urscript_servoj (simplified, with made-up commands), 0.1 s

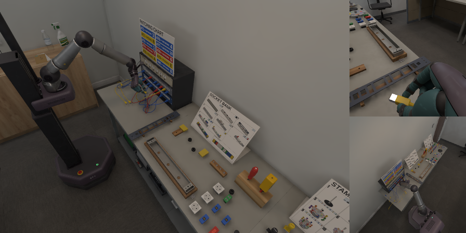R joints 22 52 15 80 110 -70 -2, 592 -290 977, 40 -45 -80, -74 -67 0, 3, tips 16 34 124, 16 58 126, 7 45 64, -10 42 58, -22 41 52. Torso joints 734. Base. Camera 143 -1356 1842, 40 59 -70, 83 -55 2
servoj([0.3815, 0.9141, 0.2643, 1.4026, 1.9152, -1.2220, -0.0351])
rq_move(248)
set_thumb([0.016, 0.034, 0.124])
set_index([0.016, 0.058, 0.126])
set_middle([0.007, 0.045, 0.064])
set_ring([-0.010, 0.042, 0.058])
set_little([-0.022, 0.041, 0.052])
set_torso([0.734])
set_base([0.000, 0.000, 0.0000])

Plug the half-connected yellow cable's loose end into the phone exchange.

servoj([0.3832, 0.8570, 0.2844, 1.4532, 1.8315, -1.1162, -0.1252])
rq_move(255)
set_thumb([0.017, 0.041, 0.122])
set_index([0.017, 0.051, 0.124])
set_base([0.000, 0.000, -0.0001])
